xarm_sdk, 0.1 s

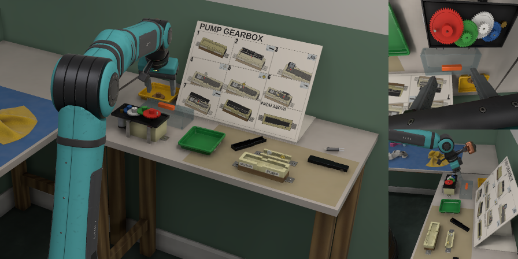R 814 310 125, 34 14 -93, -37 93 0, 64. Camera -618 -743 986, 73 47 -49, 56 -83 3
arm.set_servo_cartesian([813.9, 310.2, 124.8, 179.8, 21.4, -158.3])
arm.set_gripper_position(494)

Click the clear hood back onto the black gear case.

arm.set_servo_cartesian([829.3, 313.2, 118.0, 180.3, 21.1, -169.7])
arm.set_gripper_position(540)
